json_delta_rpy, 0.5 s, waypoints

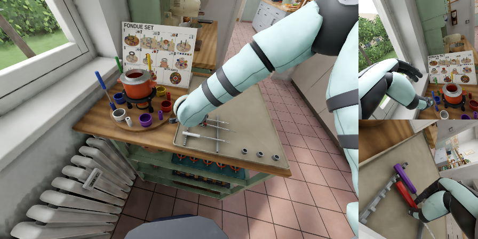R 507 -161 24, -9 -34 -94, 89 -45 8, 2, tips 13 29 104, 13 50 105, 6 38 53. L 396 226 486, 36 -42 -83, -92 -33 -23, 45, tips 12 -10 104, 20 -67 105, 6 -68 105. Base. Head -6 36. Camera 198 -8 425, 64 -9 -76, -11 -99 3

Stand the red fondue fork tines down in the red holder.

{"right": {"position": {"x": 50.5, "y": 41.0, "z": 130.6}, "rotation": {"roll": 27.7, "pitch": -5.6, "yaw": 9.9}, "grip": 0.00, "thumb": {"thumb_x": 0.7, "thumb_y": 11.4, "thumb_z": -4.2}, "index": {"index_x": 2.0, "index_y": -12.0, "index_z": -4.2}, "middle": {"middle_x": 0.0, "middle_y": 0.0, "middle_z": -0.2}}, "left": {"position": {"x": -0.2, "y": -0.5, "z": 0.2}, "rotation": {"roll": 0.0, "pitch": 0.1, "yaw": 0.0}, "grip": 0.56, "thumb": {"thumb_x": 0.0, "thumb_y": -0.1, "thumb_z": 0.0}, "index": {"index_x": -0.3, "index_y": 0.0, "index_z": 0.0}}, "base": {"forward": -0.1, "left": 0.0, "turn_left": 0.0}}
